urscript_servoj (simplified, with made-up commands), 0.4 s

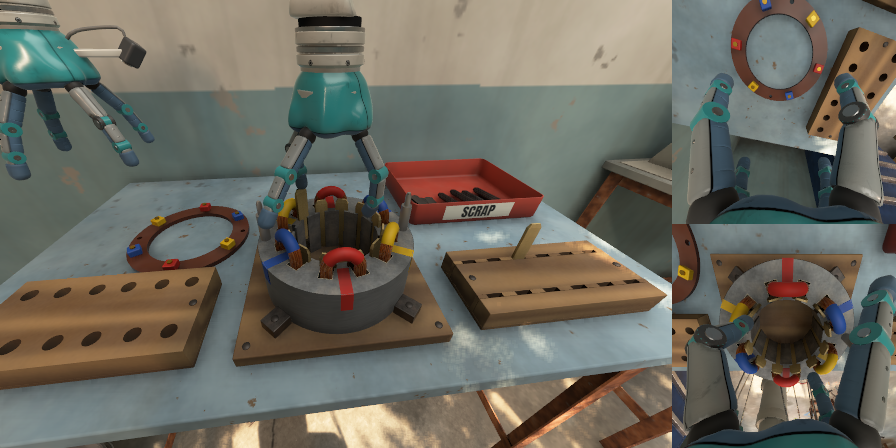R joints 85 21 -77 86 -95 85 30, 427 5 986, 1 0 -100, -62 -78 0, 88, tips 0 -50 123, 96 0 109, 0 51 123, -96 0 108. L joints 85 67 -89 95 -81 76 -70, 489 323 1017, -1 0 -100, -39 -92 0, 126, tips 0 73 123, 73 0 123, 0 -72 123, -73 0 123. Torso joints 517. Base. Head 0 36. Camera 164 0 1127, 81 0 -58, 0 -100 0
right: servoj([1.4776, 0.3601, -1.3423, 1.5028, -1.6509, 1.4875, 0.5222])
right: rq_move(78)
right: set_thumb([0.000, -0.050, 0.123])
right: set_index([0.096, 0.000, 0.109])
right: set_middle([0.000, 0.051, 0.123])
right: set_ring([-0.096, 0.000, 0.108])
left: servoj([1.4872, 1.1724, -1.5507, 1.6528, -1.4123, 1.3209, -1.2223])
left: rq_move(0)
left: set_thumb([0.000, 0.073, 0.123])
left: set_index([0.073, 0.000, 0.123])
left: set_middle([0.000, -0.072, 0.123])
left: set_ring([-0.073, 0.000, 0.123])
set_torso([0.517])
set_base([0.000, 0.000, 0.0000])
set_head([-0.0008, 0.6206])

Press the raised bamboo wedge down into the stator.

right: servoj([1.4372, 0.3366, -1.3809, 1.4767, -1.6939, 1.4484, 0.5246])
right: rq_move(77)
right: set_index([0.095, 0.000, 0.109])
right: set_middle([0.000, 0.050, 0.124])
right: set_ring([-0.095, 0.000, 0.109])
left: servoj([1.4870, 1.1714, -1.5506, 1.6507, -1.4118, 1.3212, -1.2236])
left: set_thumb([0.000, 0.072, 0.124])
left: set_middle([0.000, -0.072, 0.124])
set_base([0.000, 0.000, -0.0004])
